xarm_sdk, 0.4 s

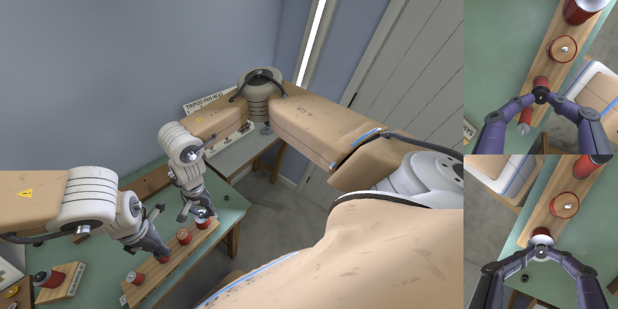R 341 -112 105, -1 0 -100, 81 58 0, 16, tips 0 -16 145, 0 17 146. L 318 43 104, 0 0 -100, -81 -58 0, 15, tips 0 16 146, 0 -16 146. Base. Camera 84 -50 611, 58 -44 -69, -60 -80 0
right.set_servo_cartesian([340.5, -112.1, 105.0, -179.8, -0.4, 125.5])
right.set_gripper_position(107)
right.move_thumb(0.0, -15.9, 145.4)
right.move_index(0.0, 16.6, 146.0)
left.set_servo_cartesian([318.2, 42.6, 104.1, 180.0, 0.2, -54.3])
left.set_gripper_position(104)
left.move_thumb(0.0, 16.0, 145.6)
left.move_index(0.0, -16.0, 146.0)
base.move(0.0, 0.0, 0.0)

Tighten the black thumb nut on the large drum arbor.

right.set_servo_cartesian([340.3, -111.7, 104.6, -179.8, -0.5, 137.1])
right.set_gripper_position(97)
right.move_thumb(0.0, -16.9, 145.4)
right.move_index(0.0, 17.6, 146.0)
left.set_servo_cartesian([317.8, 43.1, 103.8, 179.9, 0.3, -43.3])
left.set_gripper_position(94)
left.move_thumb(0.0, 17.1, 145.7)
left.move_index(0.0, -17.0, 146.0)
base.move(-0.2, -0.2, 0.0)
